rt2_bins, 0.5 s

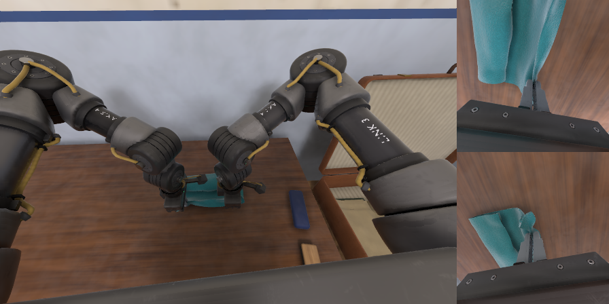R 359 -40 201, 6 0 -100, -100 5 -6, 4. L 367 129 201, 7 0 -100, -100 5 -7, 4. Base. Head -6 49. Camera 128 -7 730, 66 -7 -75, -10 -100 0

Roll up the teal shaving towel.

0 154 127 148 129 131 131 255 152 127 148 128 130 131 255 128 128 128 128 128
